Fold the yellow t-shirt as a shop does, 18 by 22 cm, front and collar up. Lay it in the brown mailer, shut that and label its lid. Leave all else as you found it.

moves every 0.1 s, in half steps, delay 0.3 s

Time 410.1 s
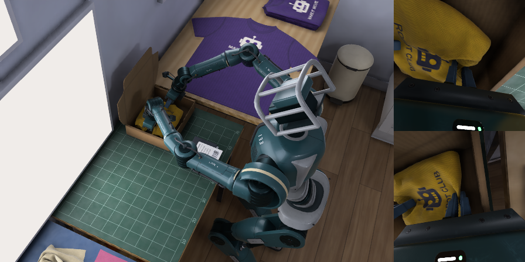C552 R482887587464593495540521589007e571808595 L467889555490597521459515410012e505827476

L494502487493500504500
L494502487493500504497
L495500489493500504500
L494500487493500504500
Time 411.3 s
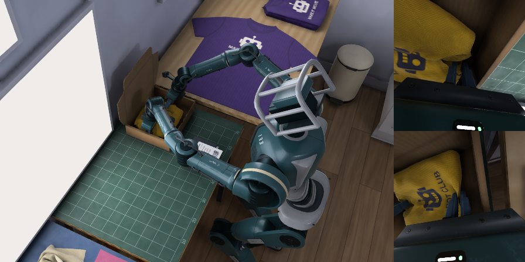C552 R482887587464593495540521589007e571808595 L464889548484598506459499409013e505826477

hold
R500500500504500498503
R499500503507500496512
R499498503509500496500
R500498504509500496500
R503498505510500497500
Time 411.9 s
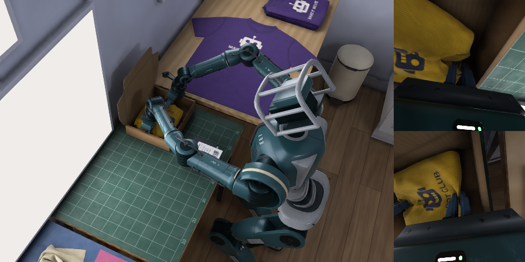C552 R482887587464593495541520589009e571808595 L464889547483598506459499409013e505826477

R504498507508500498500 L500498500
R502496504505500497500 L500494500
R501494502e501504502 L500492500
R500486500e507502505 L500486500
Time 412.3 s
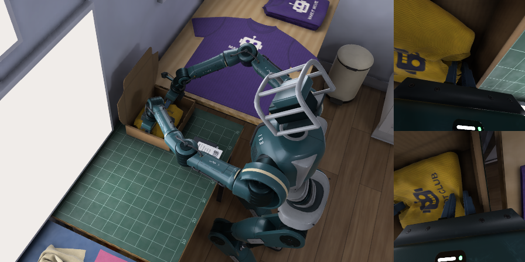C552 R482887587467594502541513590019e569806593 L464889547483598506459499409012e505826477

R500480500 L500478500
R500470500 L500470500e495480498
R500464500 L500464500e495474494
R500458500 L500458500502500504503
